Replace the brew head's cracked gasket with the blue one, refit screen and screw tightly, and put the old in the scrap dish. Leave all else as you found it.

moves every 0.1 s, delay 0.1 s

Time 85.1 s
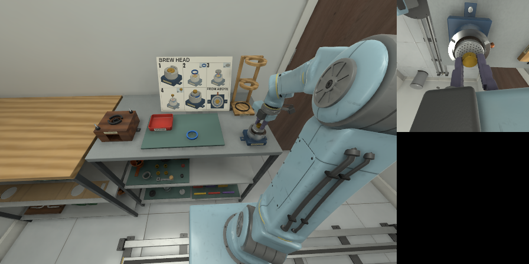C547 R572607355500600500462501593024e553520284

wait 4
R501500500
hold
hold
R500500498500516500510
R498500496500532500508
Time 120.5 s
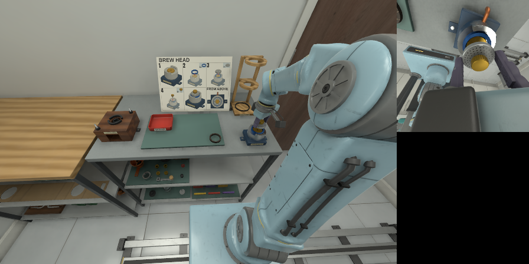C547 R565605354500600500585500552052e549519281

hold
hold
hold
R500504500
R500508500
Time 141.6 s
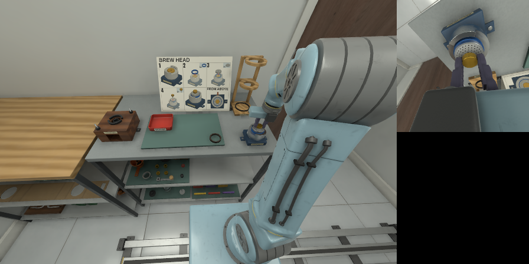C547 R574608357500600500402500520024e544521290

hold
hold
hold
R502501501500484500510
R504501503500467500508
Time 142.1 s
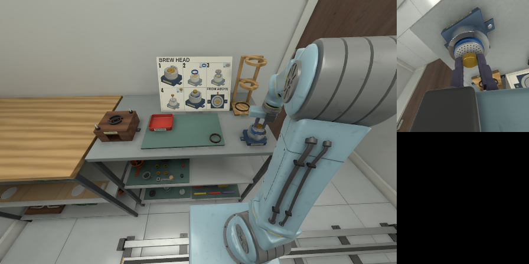C547 R574608357500600500403500523024e544521290

R503500505500456500500
R499500506500451500500
R497500506500448500500
R496500506500447500500
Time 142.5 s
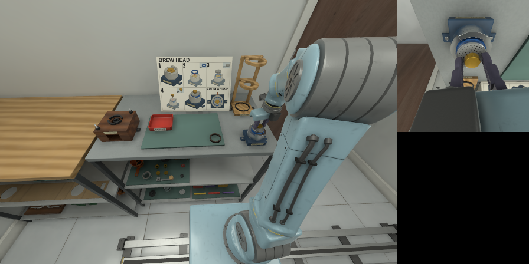C547 R574608359500600500406500465032e546522291

R495500505500447500500
R494500504500446500500
R494500503500447500500
R493500501501447500500
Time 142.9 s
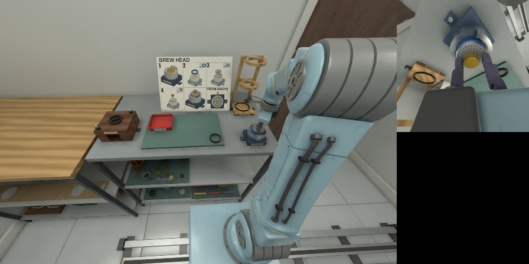C547 R572608361500600500459500409032e547522292

R493499500501447500500
R493499498500446500500
R493500497500446500500
R494500496500446500500
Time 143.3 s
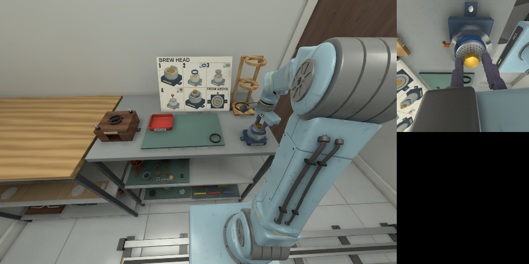C547 R569608361500600500537500407032e548522291

R496500495501446499500
R497500494501448500500
R498500493500449500500
R498500494500449500500
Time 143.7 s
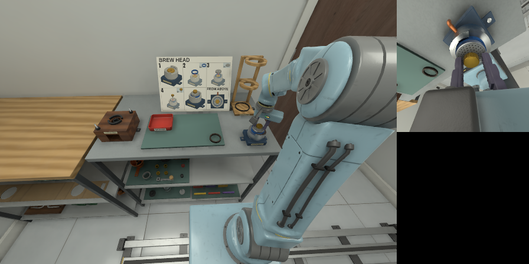C547 R567608359500600500592500461032e549521288

R500500494501450500500
R502500493501451500500
R502500494500450500500
R503500494500451499500
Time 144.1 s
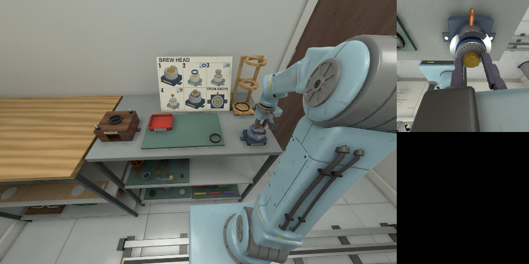C547 R567608356500600500594500535032e550520286

R504500495501452500500
R505499496501452500500
R506500498500451500500
R507500499500452500500
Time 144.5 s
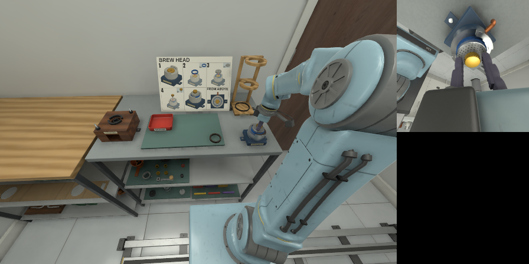C547 R569608354500600500554500584032e551520284

R507500500501451500500
R506500501501455500500
R504500502500459500500
R503500502500475500500
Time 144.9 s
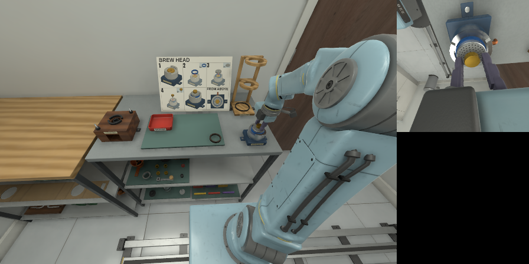C547 R572608354500600500477500597032e552520284

R500500501500490500500
hold
hold
R499500500500516500468
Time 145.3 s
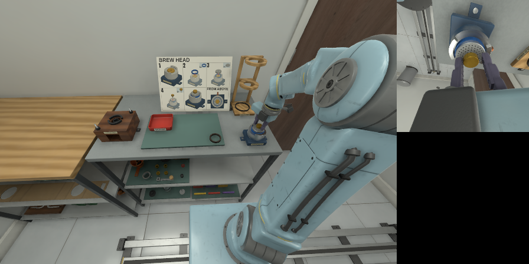C547 R572608355500600500455500589032e553520284

R497500500500533500500
R495500500500543500500
R495500500500547500500
R495500501500548500500
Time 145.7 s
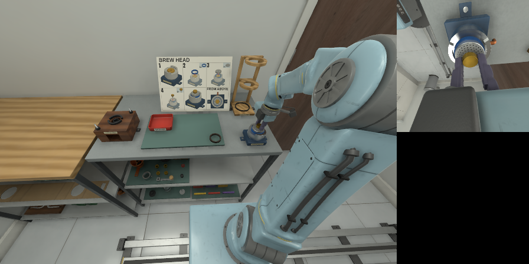C547 R571608355500600500486500599025e552520284

R495500502499549500500
R495500502499549501500
R496500503500548501500
R497500504499549500500
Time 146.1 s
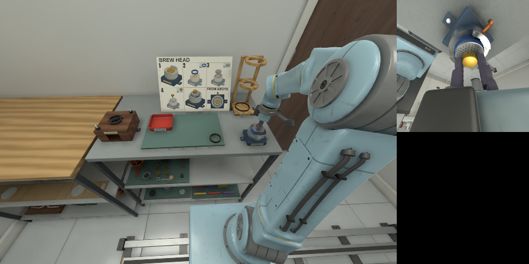C547 R569608355500600500562499579024e551520285

R498500505499550500500
R499500505500550501500
R500500505500551501500
R501500506499551501500
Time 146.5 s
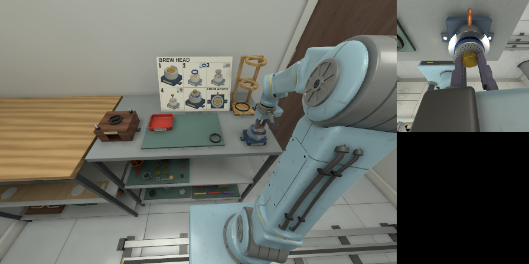C547 R568608357501600500599499516024e550521286

R502500505499551501500
R503500505500552501500
R504500504500552500500
R505500504500552500500
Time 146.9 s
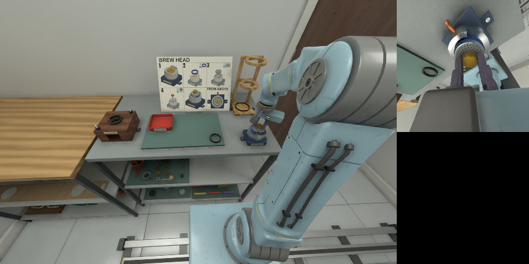C547 R568608359500600500583500443024e549521289

R506501503500554500500
R506501502500554500500
R507501500500553500500
R507501499500554501500
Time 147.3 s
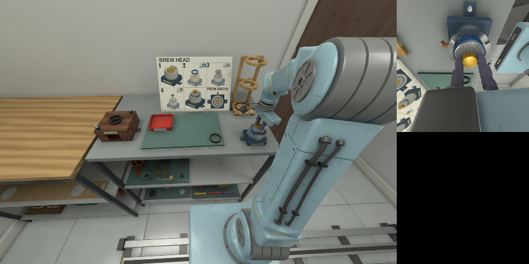C547 R570608361500600500528500404024e548522291

R507501498500553501500
R506501497499553500500
R505501496499553500500
R505501495499553500500
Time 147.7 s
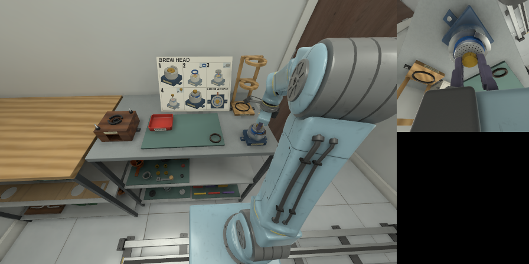C547 R572608360500600500442500418024e547522291

R504501494499552501500
R503501494499551501500
R502501494499546501500
R501501495499541501500
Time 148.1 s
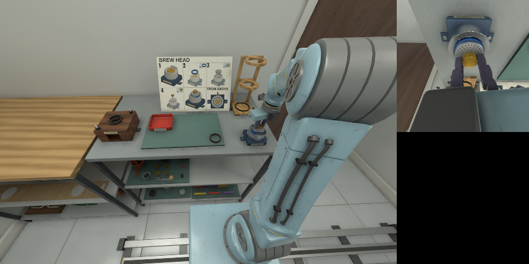C547 R574608358500600500402500482024e545522291

R500501496499526500500
R500501498500510500500
R500501499500502500500
hold
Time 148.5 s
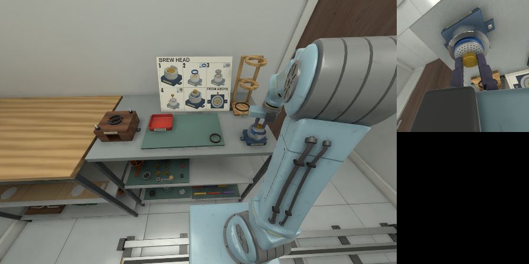C547 R574608357500600500403500522024e544521290

R501501499500498500510
R502501500500487500508
R503500503500471500500
R502500505500459500500
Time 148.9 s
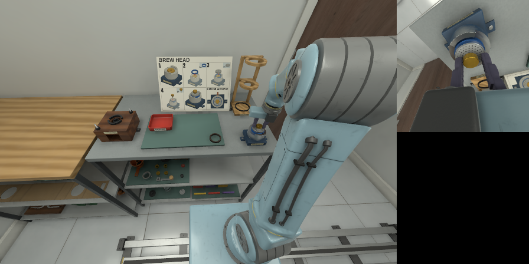C547 R574609357500600500401500515032e544521290

R500500506500453500500
R498500506500449500500
R496500506500448500500
R495500505500448500500
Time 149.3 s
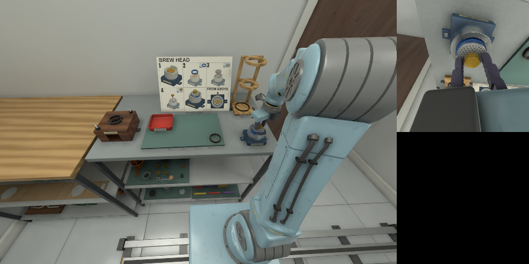C547 R574608359500600500414500449032e546522292

R494500504500448500500
R494499503501448500500
R493499502501447500500
R493500500500446500500
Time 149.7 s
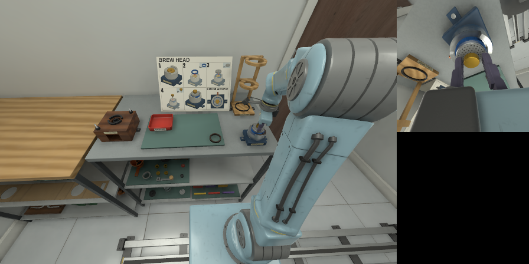C547 R572608361500600500474500403032e547522292

R493500499500447499500
R494500497500446500500
R494500496500446500500
R495500495501447500500
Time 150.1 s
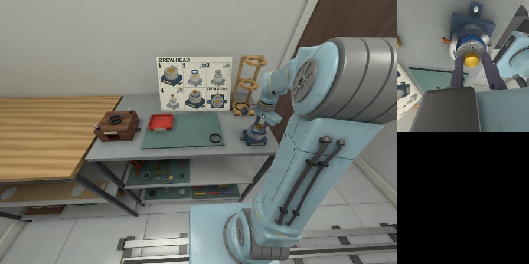C547 R569608361500600500552500414032e549522291

R496500494501447500500
R498500494500449500500
R498500494500449500500
R500499493501450500500
